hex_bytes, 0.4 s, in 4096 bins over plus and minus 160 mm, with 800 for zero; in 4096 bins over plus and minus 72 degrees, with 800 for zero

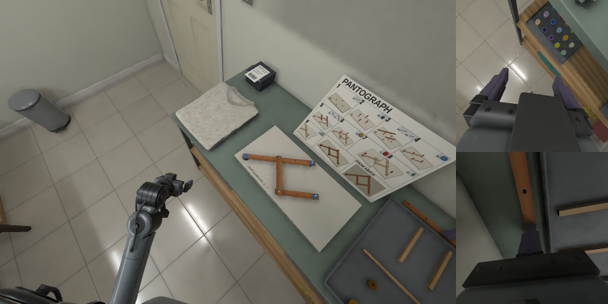R 811 699 -2, 0 100 0, -77 0 -64, 0. L -207 702 201, 9 88 46, 98 2 -22, 94. Base. Camera 718, 0 90 43, 100 0 0

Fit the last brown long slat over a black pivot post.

7FD7FE7707FC7FF800B58800800800800800800000800800800
